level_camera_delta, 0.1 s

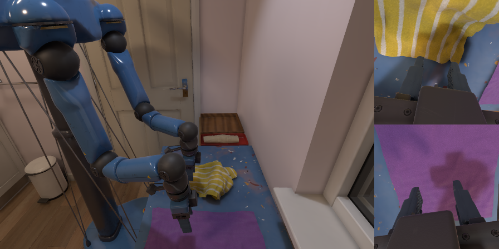R -26 568 397, 14 99 0, -5 0 -100, 50. L -12 608 647, 1 100 3, -19 3 -98, 40. Base. Camera 1504, -2 48 87, 100 5 0

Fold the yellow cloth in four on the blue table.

R500500500 L493514478504498499497 B500500500
